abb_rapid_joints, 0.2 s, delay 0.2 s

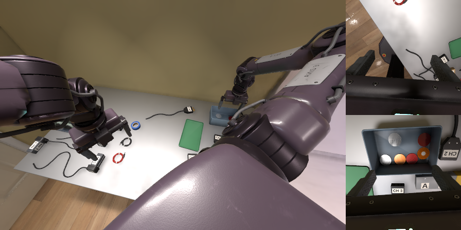R joints 20 112 -65 88 -46 22 134, 235 -664 927, 1 0 -100, -80 -60 -1, 110. L joints 154 -3 -130 112 -26 45 -152, 374 -37 1121, 0 0 -100, 0 -100 0, 110. Torso joints 788. Base. Camera 109 -57 1494, 45 -44 -78, -69 -72 0
T_ROB_R: MoveAbsJ [19.7,112.0,-65.1,88.2,-46.1,22.1,134.1], vmax, fine, tool0;
T_ROB_R: g_MoveTo 110.0;
T_ROB_L: MoveAbsJ [153.6,-2.8,-129.7,112.5,-26.3,44.9,-151.5], vmax, fine, tool0;
T_ROB_L: g_MoveTo 110.0;
Set_torso [788.2];
Set_base [0.0,0.0,0.0];

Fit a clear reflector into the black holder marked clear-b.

T_ROB_R: MoveAbsJ [15.7,103.4,-56.3,78.1,-52.5,20.2,129.8], vmax, fine, tool0;
T_ROB_R: g_MoveTo 70.0;
T_ROB_L: MoveAbsJ [153.5,-2.9,-129.7,112.3,-26.3,44.9,-151.5], vmax, fine, tool0;
Set_base [0.0,-0.1,0.0];
